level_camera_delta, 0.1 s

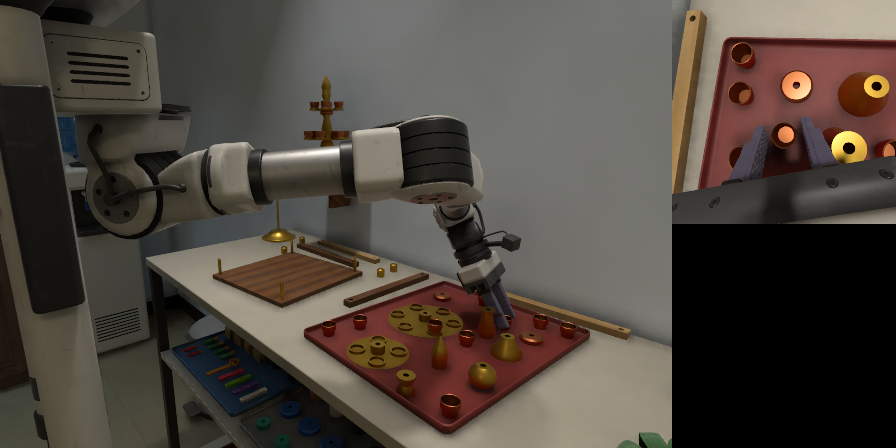R 322 360 751, 41 87 -28, -57 1 -82, 40. Base. Camera 387, 0 22 97, 100 1 0

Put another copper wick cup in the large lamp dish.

R500500500500500500475
